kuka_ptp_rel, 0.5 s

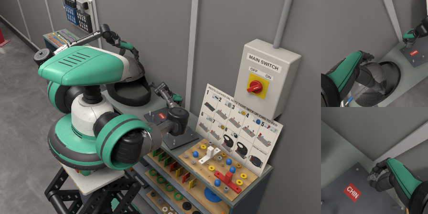R joints 82 -4 -93 61 41 -67 73, 588 133 58, 1 -1 -100, 100 6 0, 14, tips 16 32 124, 24 61 125, 6 60 125, -10 43 56, -22 42 51. L joints 93 91 -65 115 89 -73 15, 464 379 311, -1 1 -100, -99 16 1, 96, tips 15 12 123, 21 -106 124, 4 -106 125, -13 -107 122, -28 -104 102. Torso joints 233. Base. Camera -300 -809 1095, 50 60 -62, 76 -65 0

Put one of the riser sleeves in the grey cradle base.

R: PTP_REL {A1 -1.74, A2 -1.00, A3 -0.61, A4 -2.39, A5 -1.25, A6 1.79, A7 0.13}
R: GRIP(0.0)
